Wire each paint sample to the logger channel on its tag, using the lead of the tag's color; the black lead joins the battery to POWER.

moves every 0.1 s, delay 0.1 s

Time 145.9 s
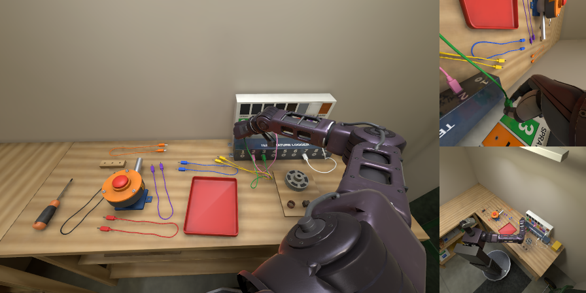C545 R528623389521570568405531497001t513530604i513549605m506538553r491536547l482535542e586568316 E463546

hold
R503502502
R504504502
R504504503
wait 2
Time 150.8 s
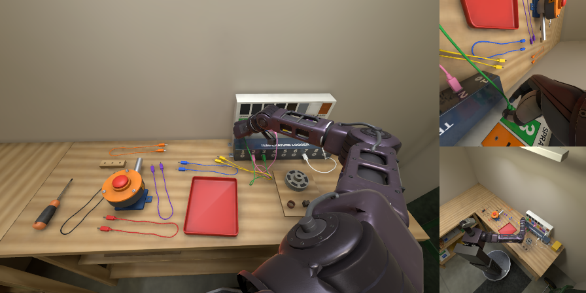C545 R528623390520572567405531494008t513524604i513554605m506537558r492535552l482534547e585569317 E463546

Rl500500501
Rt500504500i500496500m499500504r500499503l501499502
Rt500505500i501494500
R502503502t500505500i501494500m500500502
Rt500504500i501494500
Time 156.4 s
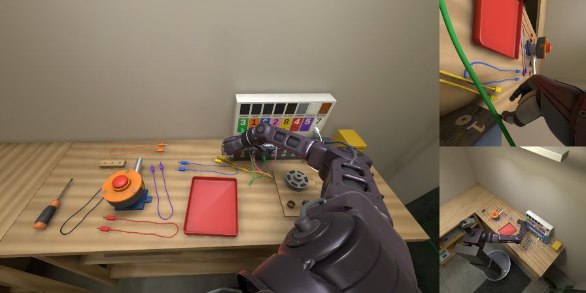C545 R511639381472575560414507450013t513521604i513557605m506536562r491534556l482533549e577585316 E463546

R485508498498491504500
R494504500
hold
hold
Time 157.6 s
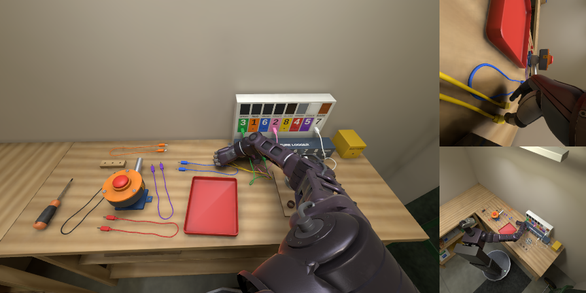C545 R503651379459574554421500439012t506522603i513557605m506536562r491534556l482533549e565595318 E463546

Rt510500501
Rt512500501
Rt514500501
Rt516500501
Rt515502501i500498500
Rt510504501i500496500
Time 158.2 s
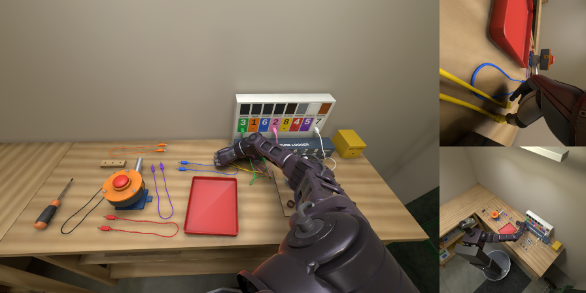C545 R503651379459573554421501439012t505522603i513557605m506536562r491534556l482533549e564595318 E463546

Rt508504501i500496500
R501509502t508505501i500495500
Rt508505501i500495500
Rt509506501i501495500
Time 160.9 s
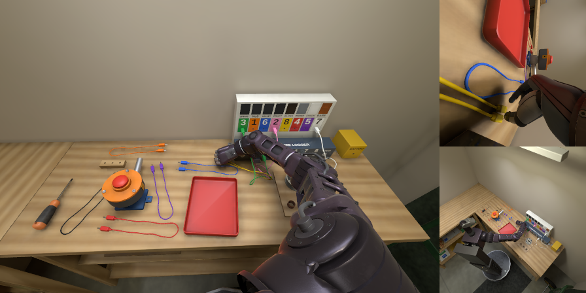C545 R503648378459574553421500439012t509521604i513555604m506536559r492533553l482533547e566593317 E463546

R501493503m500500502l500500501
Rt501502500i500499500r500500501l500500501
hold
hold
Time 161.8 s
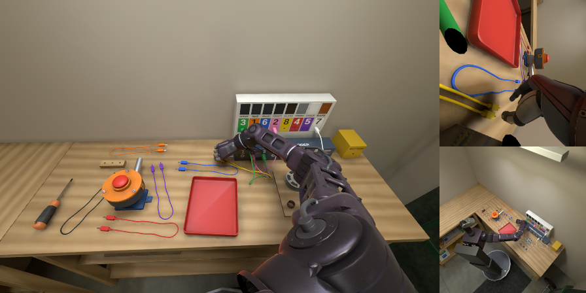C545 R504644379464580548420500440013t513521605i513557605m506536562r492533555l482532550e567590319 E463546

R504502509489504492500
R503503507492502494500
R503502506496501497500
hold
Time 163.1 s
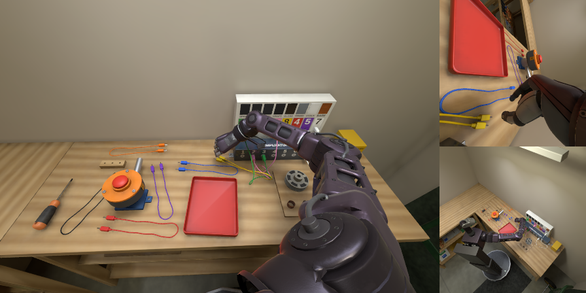C545 R505630371475589538417500444013t513521605i513557605m506536562r492533555l482532550e574580321 E463546

R502469477
R503478484
R503489492
hold
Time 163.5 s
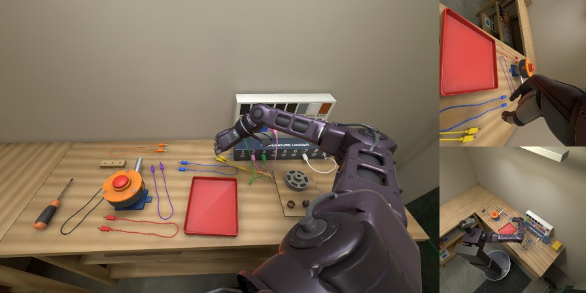C545 R506618362474589538417500444013t513521605i513557605m506536562r492533555l482532550e584570318 E463546

hold
hold
hold
B500501500
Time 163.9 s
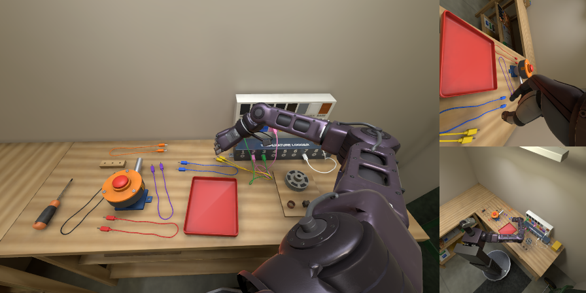C545 R506617361474589537418500443013t513521605i513557605m506536562r492533555l482532550e585569317 E463546

B504505500
B510513500
B516523500
B522533500
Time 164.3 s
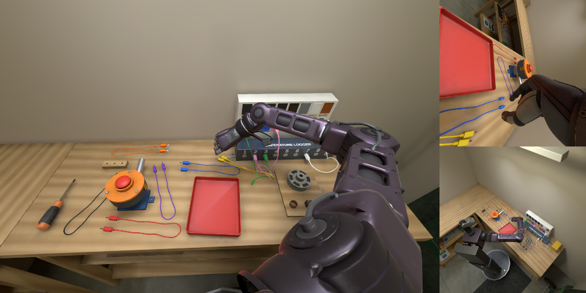C545 R505617361474589537418499443013t513521605i513557605m506536562r492533555l482532550e584569318 E463546

B528540500
B532546500
B535549501
R501495489 B536552501
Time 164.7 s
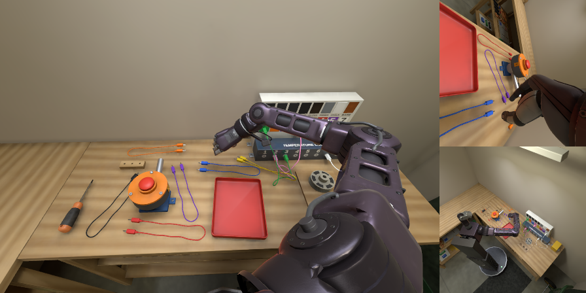C546 R504618358474590536418499443013t513521605i513557605m506536562r492533555l482532550e587568311 E463546

B537553500
B536552499
B533548500
B529543500
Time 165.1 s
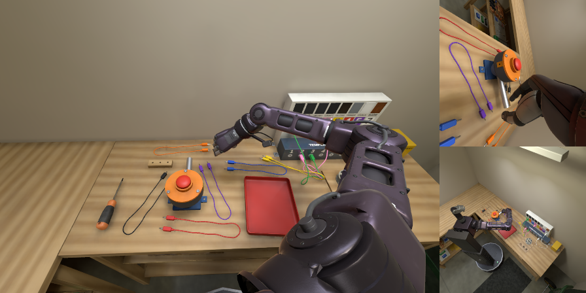C546 R504617357474589537418500443013t513521605i513557605m506536562r492533555l482532550e589566313 E463546

B525536500
B520529501
B515520501
R501499499 B508511500
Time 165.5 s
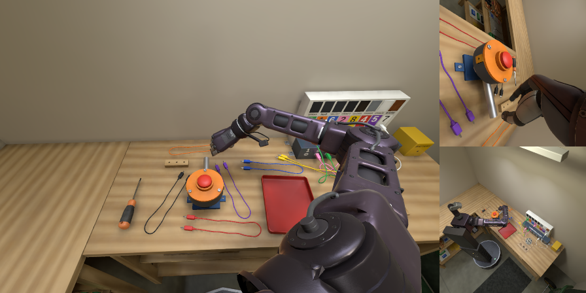C546 R501617358474589537418500443013t513521605i513557605m506536562r492533555l482532550e582568314 E463546

hold
hold
hold
hold
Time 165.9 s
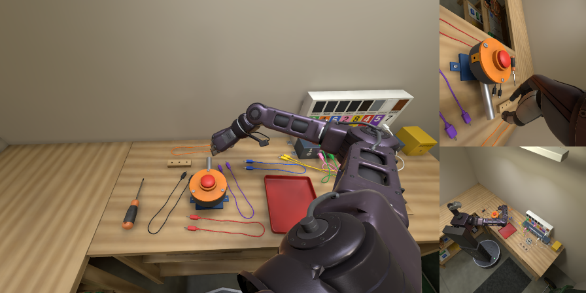C546 R501617358474589537418499443013t513521605i513557605m506536562r492533555l482532550e578568314 E463546

hold
hold
hold
hold
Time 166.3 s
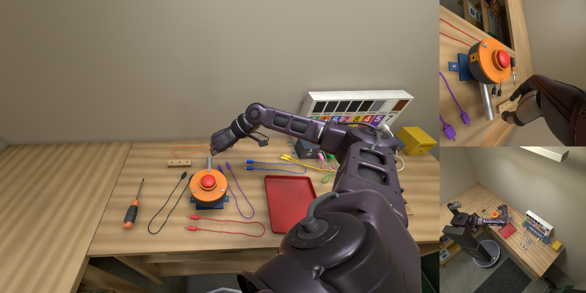C546 R501617358474589537418499443013t513521605i513557605m506536562r492533555l482532550e579568314 E463546

R511499502499507499500
R523499506499515499500
R534499509498522499500
R539500510498525499500
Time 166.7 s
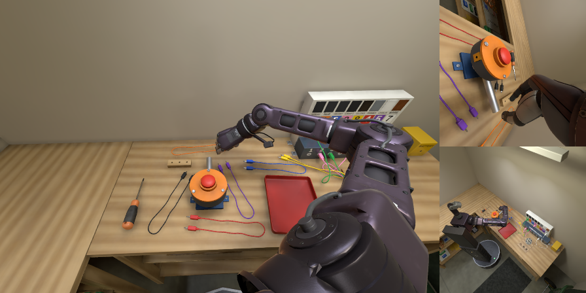C546 R507617360480590539410500455013t513521605i513557605m506536562r492533555l482532550e582565312 E463546

R541501511497527499500
R539502511497528499500
R536504510497528499500
R532507509497527500500
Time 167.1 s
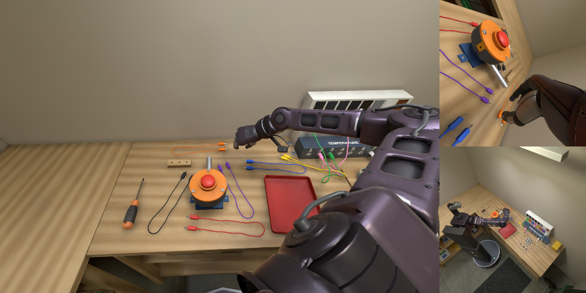C546 R524618365497592539400500493013t513521605i513557605m506536562r492533555l482532550e589551307 E463546

R529510509497527500500
R528511509497528500500
R527511508497528500500
R526511508497528501500
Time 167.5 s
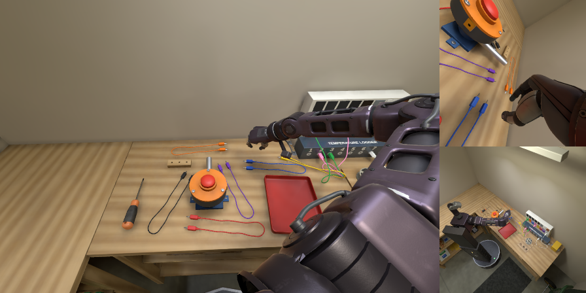C546 R538622368511594533405500532013t513521605i513557605m506536562r492533555l482532550e590544305 E463546

R527512508497528502500
R527512509498529502500
R528512510498529502500
R528512510498528502500
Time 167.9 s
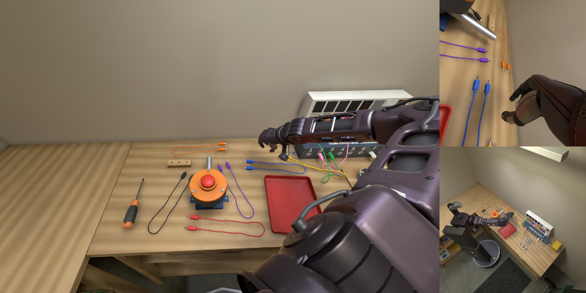C546 R550628372520595523425500566013t513521605i513557605m506536562r492533555l482532550e591545305 E463546

R530513509498528502500
R532514510499528502500
R535516510499528503500
R537518511499528503500
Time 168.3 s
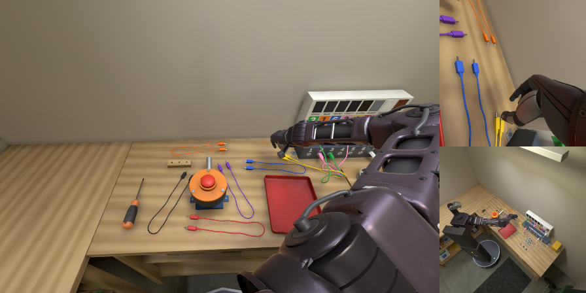C546 R563634376524596511457500590013t513521605i513557605m506536562r492533555l482532550e591549305 E463546

R539519512499528502500
R539519512500527502500
R532516509500523502500
R524512506500517502500
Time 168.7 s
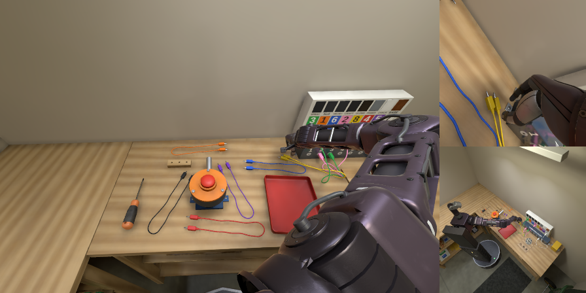C546 R579642380522598501495500600013t513521605i513557605m506536562r492533555l482532550e589555307 E463546

R513506503500509501500
R505501501501504500500
Rr500501501
hold
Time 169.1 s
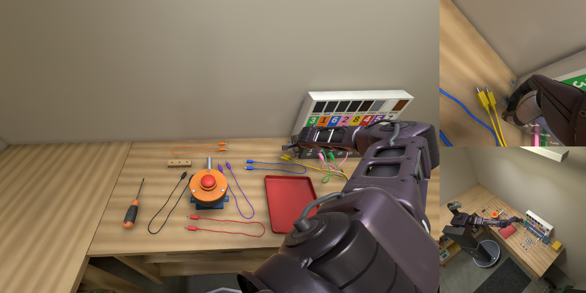C546 R584644382521598499507500600013t513521605i513557605m506536562r492533555l482532550e588559308 E463546

hold
R500500496499503496500t500505500i500495500
R498501493498505492500
R497501491498507490500t500502500i500498500
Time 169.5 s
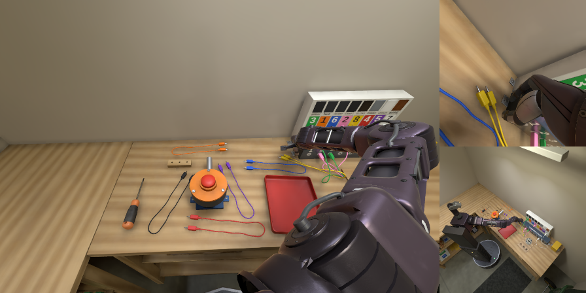C546 R584644381524597497510500600009t513524605i513555605m506536562r491534556l482532550e588560308 E463546

R496500490499507490500t500507498i501494498m500500499r500500499l500500499
R495499490499507490500t501511497i502489497m500500497r500500497l501500498
R494500490498507490500t501512497i502489497
R495500491498507491500m500500497r500500498l501500498
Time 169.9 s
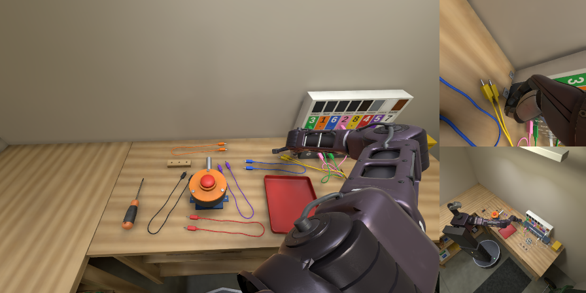C546 R583644377537592492520500598000t513533603i514546603m506536560r492534554l482532548e586562308 E463546

R495501492498506492500t499492502i498508502m500500502r500500502l500500501
R497500495498504495500m500500502r500500502l500500502
R498500497499502498500
Rm499500502r500500501
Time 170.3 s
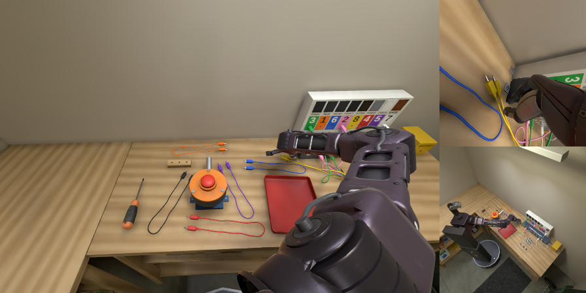C546 R582645374545588487527501596003t513528604i513551605m506536561r492534555l482532549e584565309 E463546

hold
Rm500500501
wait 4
R499498499
R498497498
hold
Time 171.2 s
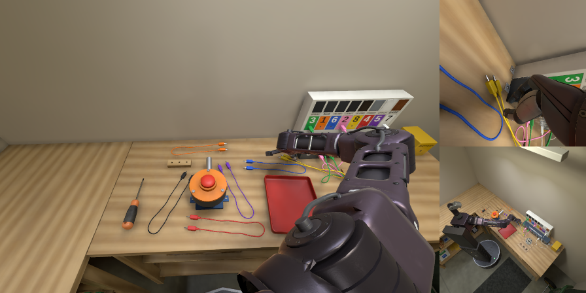C546 R582645374545588487527501596005t512526604i513552605m506536562r492534555l482532550e584565309 E463546

hold
hold
R499506500
R499514500
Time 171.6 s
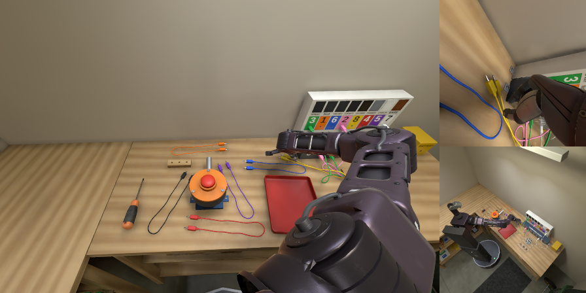C546 R582644374545588487527501596005t512526604i513552605m506536562r492534555l482532550e584565309 E463546

R498518499
R499516499501500499500
R499509499
R499503499
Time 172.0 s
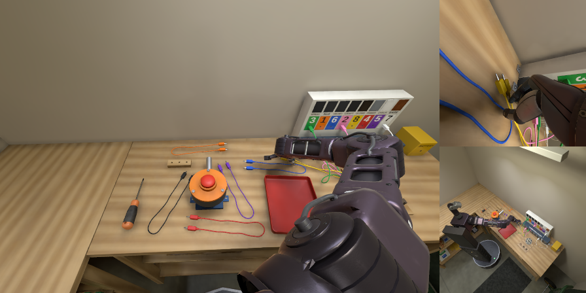C546 R581651374545588487527500596005t512526604i513552605m506536562r492534555l482532550e582570310 E463546

hold
hold
Rt500502500i500499500
Rt500505500i500497500
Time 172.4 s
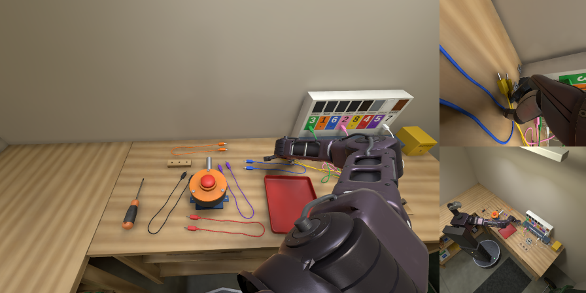C546 R581651374546588487527500596005t512526604i513552605m506536562r492534555l482532550e582571310 E463546

Ri500496500
Rt500504500i500496500
Rt500504500i500496500
Rt500504500i500496500
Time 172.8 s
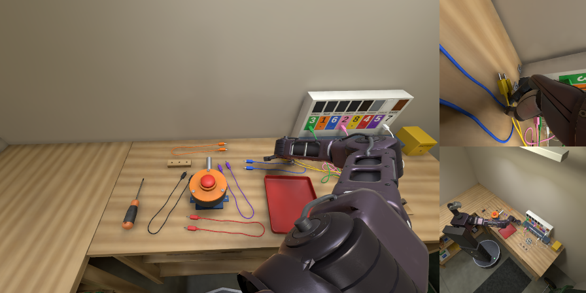C546 R581651374546588487527500596000t513531604i513548605m506536562r492534555l482532550e582571310 E463546

Rt500504500i501496500
Rt500505500i501495500
Rt500506499i501495499
Rt500507499i501494498
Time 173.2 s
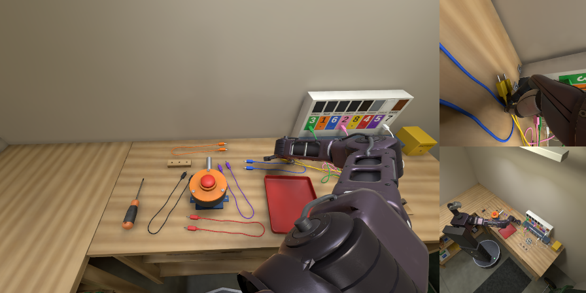C546 R581651374546588487527500596000t512534605i514546606m505536562r492534555l482532550e582570310 E463546

Ri501493498
Rt501507498
Rt501510496i502488496m500500497r500500498l500500498
Rt501511496
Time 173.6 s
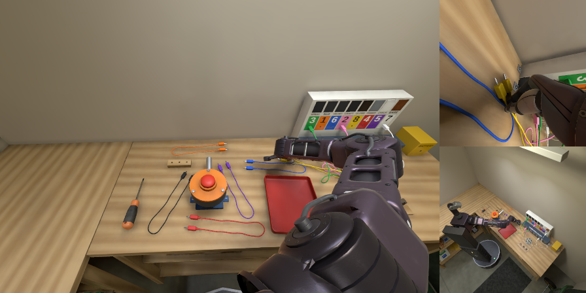C546 R581651374546588487527500596000t512534606i514546606m505536562r492534555l482532550e582570310 E463546

Rm500500497r500500497
Rm500500497l501500498
Rr500500498
Rm500500497r500500498l501500498
R499497499r500500498
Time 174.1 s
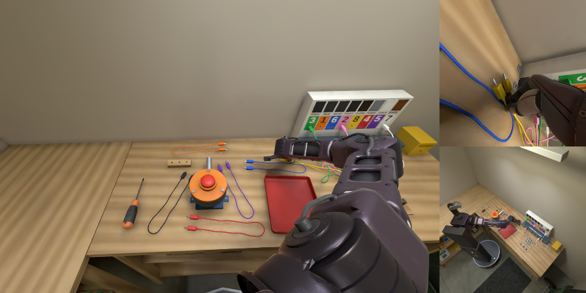C546 R581651374546588487527500596000t513535605i515545606m506536557r492534552l483532546e582570310 E463546

R500488497500498500500m500500498r500500498l500501499
R500480495500497501500m500501498r500501498l500501499
R500476494500496501500
R500479495500497500500l500501499
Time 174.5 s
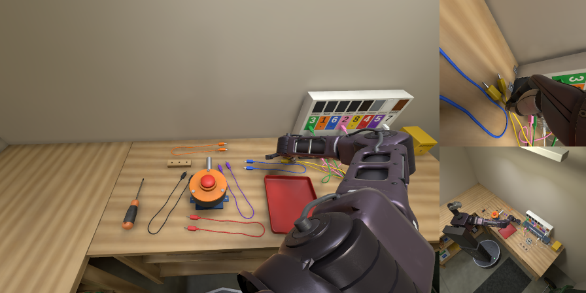C546 R582646373545588489524500597000t512536605i515544606m506537555r492534549l482533545e584566309 E463546

R499487497500498500500r499501499
hold
hold
hold
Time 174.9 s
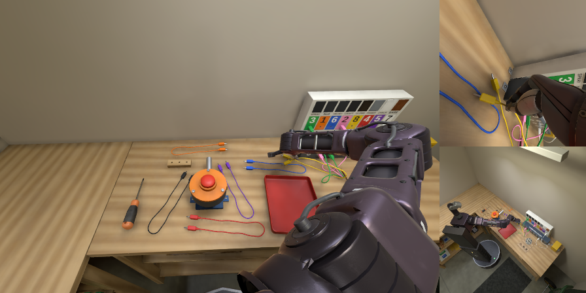C546 R582642372545588490522500598000t512537605i515544606m506537554r491535549l482534544e587561308 E463546

hold
R503497491500493500500
R506494482500487500500
R508492476500483500500
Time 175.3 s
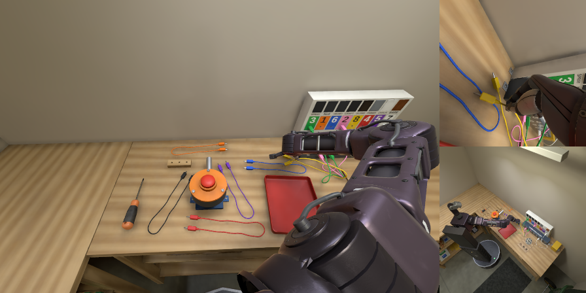C546 R583641370546588493516500599000t512537605i515544606m506537554r491535549l482534544e588559307 E463546

R507492474500481501500
R508493474500480501500
R508493474499481500500
R508493474499481500500e505475489
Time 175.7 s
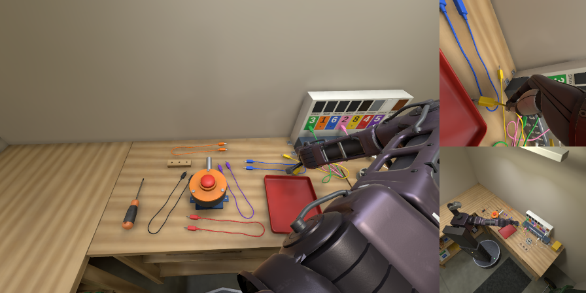C546 R586638360546589506489499599000t512537605i515544606m506537554r491535549l482534544e591545304 E463546

R509493474499480501500e507478485
R509493475500480501500
R510494475500481501500
R512496477499481500500
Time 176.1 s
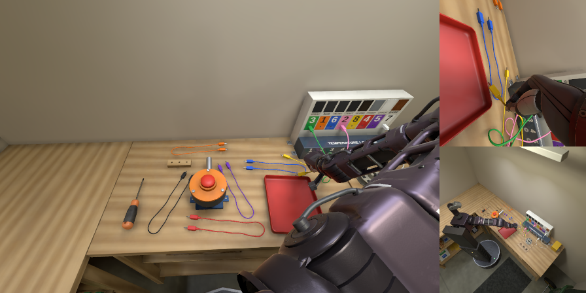C546 R590635350542589518461500592000t512537605i515544606m506537554r491535549l482534544e594535298 E463546

R514499479499480500500
R516501480500480500500
R517503481500480501500e510505483
R518505482499480500500
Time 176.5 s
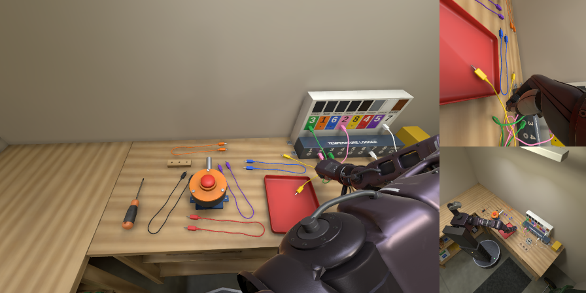C546 R596635342535589528438500578000t511537604i515544606m506537554r491535549l482534544e598533290 E463546

R518505482499480500500t502506498i500493497m500500501
R517505481499480500500m500500502r500500501l500500501
R517505481499480501500t503507498i501492497
R518505481499480500500t503505498i501494498r500500501
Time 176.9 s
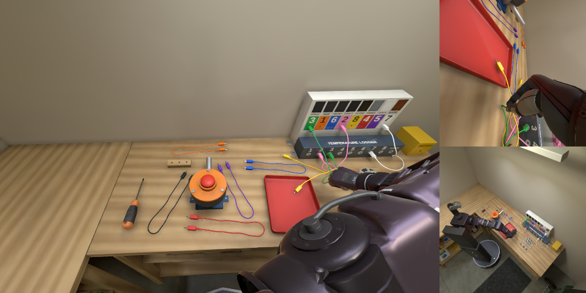C546 R604637335526590536418500558000t510536605i514544605m506537555r491535549l482534544e599534288 E463546

R518507481499480500500r500500501l501500501
R517511483499484500500m500499501e494524517
R515515484499488500500t502505498i501494498e493531519
R513518485499491500500i501495498m500500501e492534517
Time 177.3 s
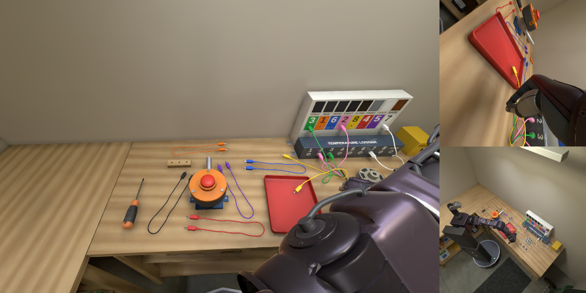C546 R612641327515590540406500535000t511536604i514544606m506537557r491535550l482534546e597541294 E463546

R512518487500493500500t502504498e492536513
R511518488500495500500
R509516489500496499500
R505510493500497499500
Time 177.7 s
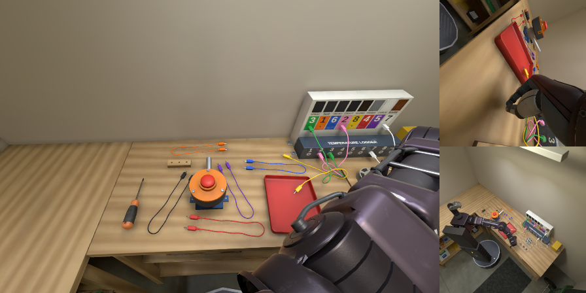C546 R617649322510591541403500526000t511536604i515543605m506537557r491535550l482534546e594555300 E463546

hold
Ri501496499
hold
hold
Rt501504499
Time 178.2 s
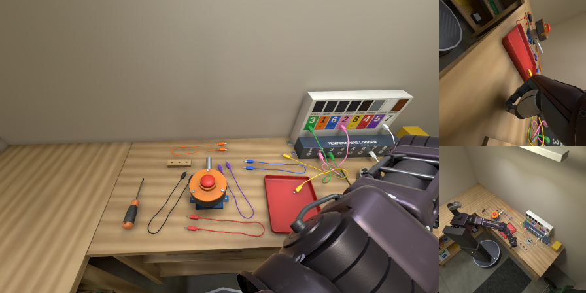C546 R618651321510591541403500524000t511536604i516543606m506537557r491535550l482534546e593560300 E463546

hold
R498499501
Ri500497499
hold
R498499500
hold
Rt501503499
Rt501501499i500498499r500500501l501500501
Rt501494500i500505501m500500502r500499502l500500501
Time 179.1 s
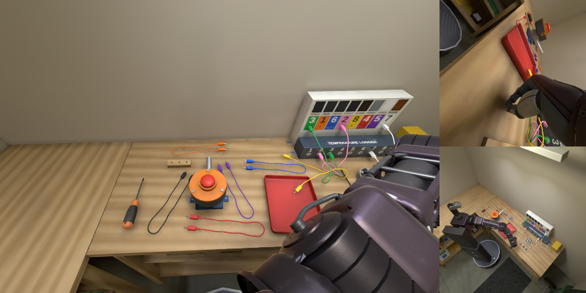C546 R618650321510591541403500524000t511536604i516544606m505537557r491535550l482534546e594560300 E463546

Rt501486500i499513501m500500504r500499504l500500502
Rt501485500i498515500m500500505r500499504l500500502
hold
Rt500496500i498504499l500500501
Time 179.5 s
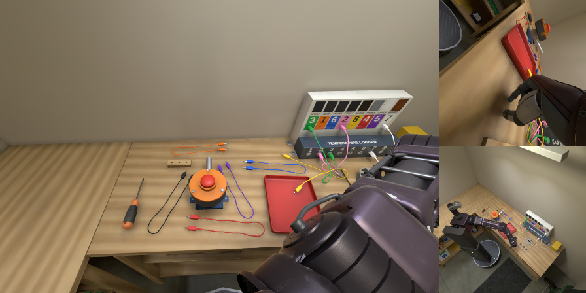C546 R618650321510591541403500524011t512522604i514556606m506537562r492534555l482534548e594560300 E463546

hold
Rl500499501
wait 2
Rt501501500
Rl500500501
R499494500
R499486500
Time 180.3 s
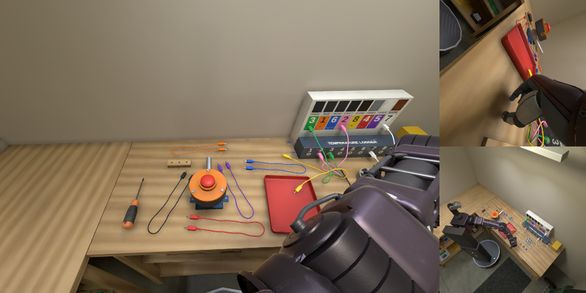C546 R618650321510591541403500524014t513521604i513558605m506537563r492534555l482533550e594560300 E463546

R498478500
R498472500
R498472500
R498476500e500481500
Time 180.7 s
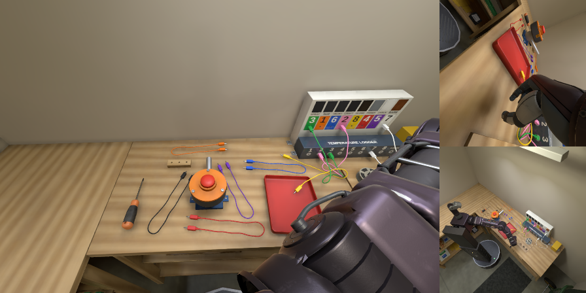C546 R618641321511590541403501524014t513521604i513558605m506537563r492534555l482533550e595550299 E463546

R499483500
R499492500
hold
hold
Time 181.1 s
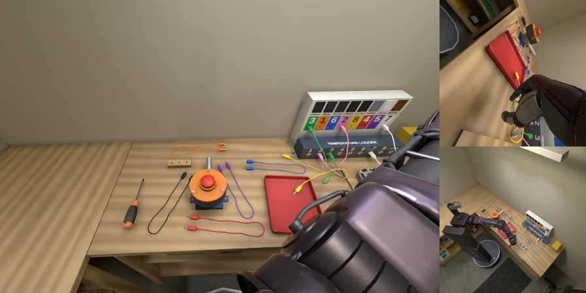C546 R618636321510591541403500524014t513521604i513558605m506537563r492534555l482533550e595544298 E463546

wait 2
R498489500
R498477500
R499466500
R499462500
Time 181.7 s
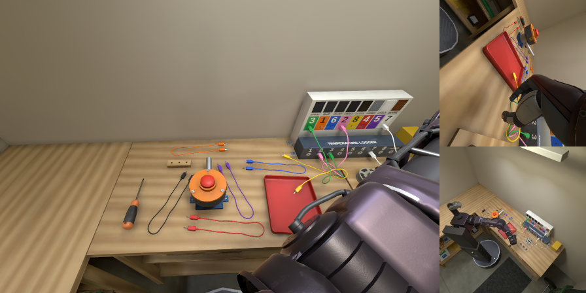C546 R618632321511591541403500524014t513521604i513558605m506537563r492534555l482533550e595539298 E463546

R499465500
R498474500
R498486500
hold
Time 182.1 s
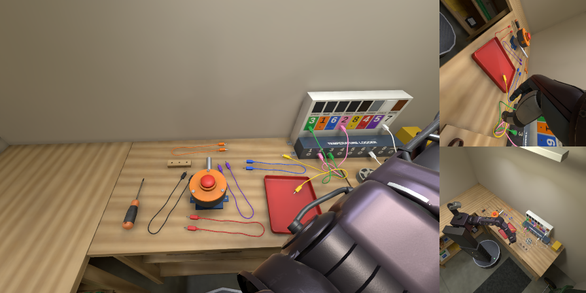C546 R618618321511590541403501524014t513521604i513558605m506537563r492534555l482533550e593528296 E463546

R499499500
hold
hold
R498498500
